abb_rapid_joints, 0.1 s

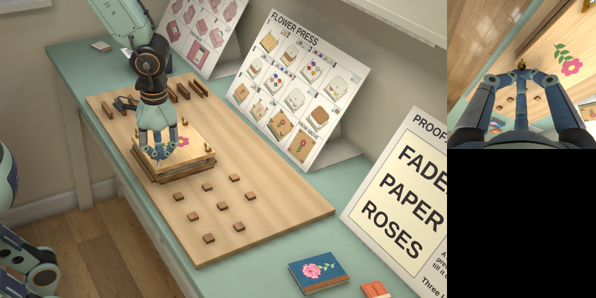R joints 19 24 118 7 29 -46, 396 -136 902, 3 1 -100, 93 36 3, 0, tips 0 -8 147, 7 4 147, -6 3 146. Torso joints 283. Base. Camera 161 -1090 1632, 31 75 -59, 93 -36 3
MoveAbsJ [18.8,23.9,118.5,7.1,29.1,-46.1], vmax, fine, tool0;
g_MoveTo 0.0;
Set_thumb [0.0,-7.9,146.6];
Set_index [7.0,4.5,146.7];
Set_middle [-5.8,3.0,146.1];
Set_torso [283.0];
Set_base [0.0,0.0,0.0];

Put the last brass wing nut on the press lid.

MoveAbsJ [19.0,24.0,118.8,6.5,28.1,-30.3], vmax, fine, tool0;
Set_thumb [-1.0,-1.6,143.5];
Set_index [-0.1,-2.8,141.6];
Set_middle [-2.5,1.1,144.0];
Set_base [0.1,0.0,0.0];
